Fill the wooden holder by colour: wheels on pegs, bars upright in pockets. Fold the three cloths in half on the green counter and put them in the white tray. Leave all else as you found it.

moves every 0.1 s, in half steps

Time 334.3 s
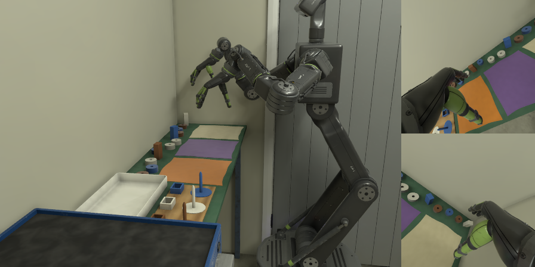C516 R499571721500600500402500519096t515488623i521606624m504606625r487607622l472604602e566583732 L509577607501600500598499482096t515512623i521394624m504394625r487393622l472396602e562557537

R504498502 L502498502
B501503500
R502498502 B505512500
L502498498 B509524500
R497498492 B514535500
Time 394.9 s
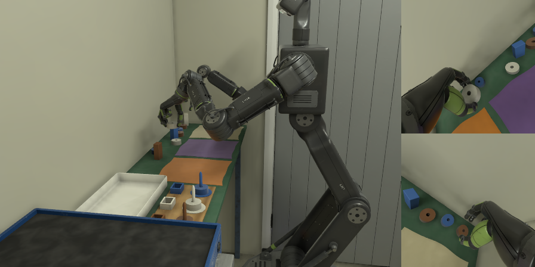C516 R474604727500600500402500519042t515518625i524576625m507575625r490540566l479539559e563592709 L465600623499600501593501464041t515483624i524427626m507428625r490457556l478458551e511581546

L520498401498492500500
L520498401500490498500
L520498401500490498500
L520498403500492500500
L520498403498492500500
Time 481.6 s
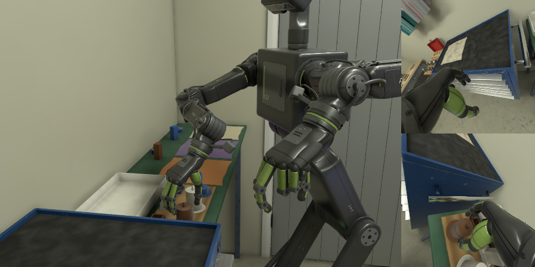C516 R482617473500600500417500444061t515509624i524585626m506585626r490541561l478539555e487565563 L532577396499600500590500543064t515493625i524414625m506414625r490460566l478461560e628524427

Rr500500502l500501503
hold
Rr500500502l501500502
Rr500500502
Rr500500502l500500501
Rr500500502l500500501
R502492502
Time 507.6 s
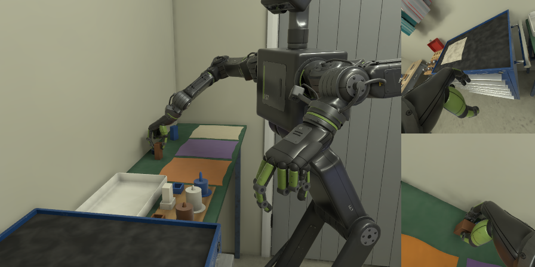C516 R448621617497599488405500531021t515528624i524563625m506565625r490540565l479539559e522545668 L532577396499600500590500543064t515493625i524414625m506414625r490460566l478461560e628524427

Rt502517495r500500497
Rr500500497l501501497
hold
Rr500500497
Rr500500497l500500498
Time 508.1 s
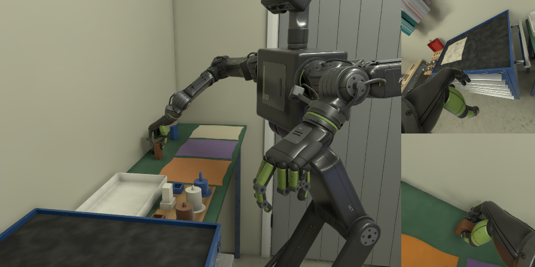C516 R448621617497599488405500531020t515528624i524563625m506564625r490540560l479540554e522545668 L532577396499600500590500543064t515493625i524414625m506414625r490460566l478461560e628524427

R502486500
R502470500r500501497l500500498
R502452498
R505436492
R506424480r499501499l500501499
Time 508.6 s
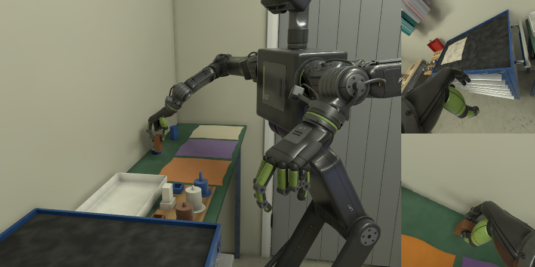C516 R449610615496599488405500531020t515528624i524563625m506564625r490541557l479540552e524543669 L532577396499600500590500543064t515493625i524414625m506414625r490460566l478461560e628524427

R507418466
R507432442e469494486
R504454422500498500500r500501499l500501499e444498474
R503474410
R503484406500498500500
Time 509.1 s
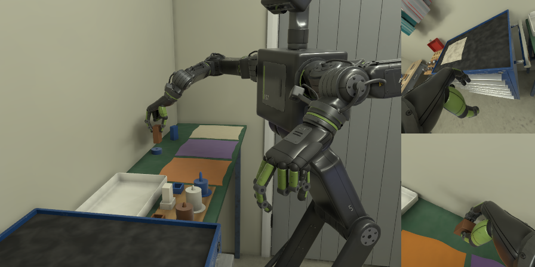C516 R450597600496599488405500530020t515528624i524563625m506564625r490542556l478542551e514542665 L532577396499600500590500543064t515493625i524414625m506414625r490460566l478461560e628524427

R504490404500498500500
R504494404500496500500
R503496406
R503496408500498500500
R503498406500498500500
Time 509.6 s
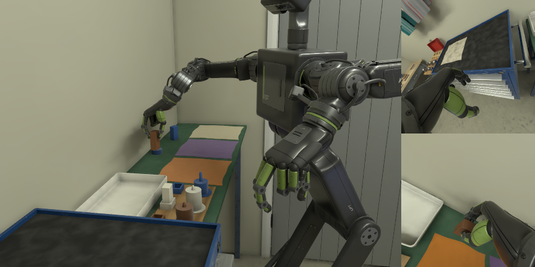C516 R451596571497599488404500528020t515528624i524563625m506564625r490542556l478542551e494546647 L532577396499600500590500543064t515493625i524414625m506414625r490460566l478461560e628524427

R506498404500496500500e440506417
R505498406e447502414
R507498408500498502500e453502410
R509498408
R509496406498498500500
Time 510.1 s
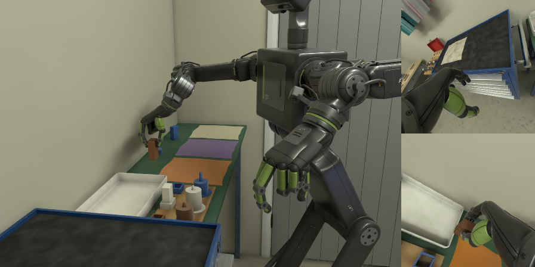C516 R453596545497599488403500526020t515528624i524563625m506564625r490542556l478542551e481548623 L532577396500600500590500543064t515493625i524414625m506414625r490460566l478461560e628524427

R511496407498496500500
R511498409
R513498407e485500405
R513498407500498500500e491496405
R515496407500496500500e497498406
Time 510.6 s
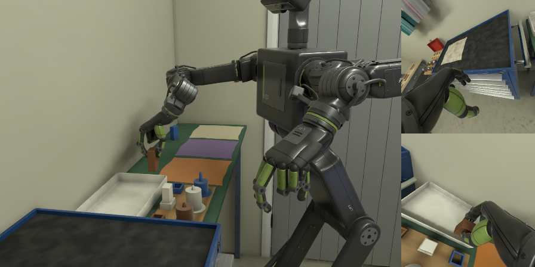C516 R456596519498599488403500523020t515528624i524563625m506564625r490542556l478542551e476549598 L532577396499600500590500543064t515493625i524414625m506414625r490460566l478461560e628524427

R515498409e503500410
R515498409498498502500
R515498409498496502500
R517500409
R517504407
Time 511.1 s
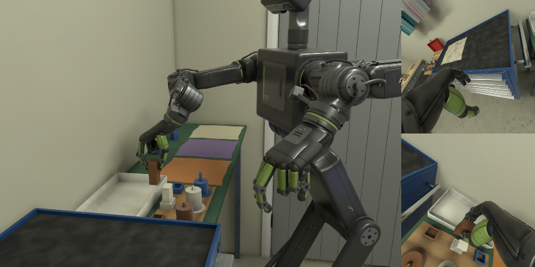C516 R460596496497599488402500521020t515528624i524563625m506564625r490542556l478542551e479549574 L532577396499600500590500543064t515493625i524414625m506414625r490460566l478461560e628524427

R515514411e535502407
R514526421e539504417
R510542445
R506554472
R503550492
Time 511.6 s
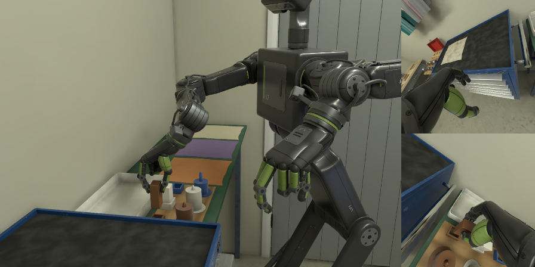C516 R463607478497599488402500521020t515528624i524563625m506564625r490542556l478542551e488553556 L532577396499600500590500543064t515493625i524414625m506414625r490460566l478461560e628524427

R502538500
R502518502
hold
hold
hold
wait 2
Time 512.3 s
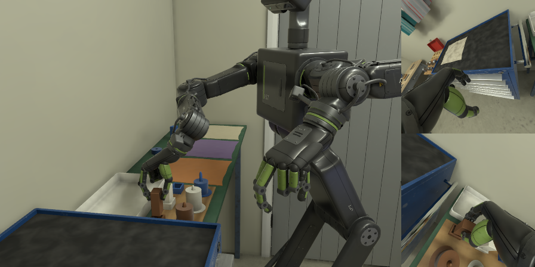C516 R463611477497599488402500521020t515528624i524563625m506564625r490542556l478542551e489556555 L532577396499600500590500543064t515493625i524414625m506414625r490460566l478461560e628524427

R502498506
R501496508
hold
hold
hold
R500498500500502500500
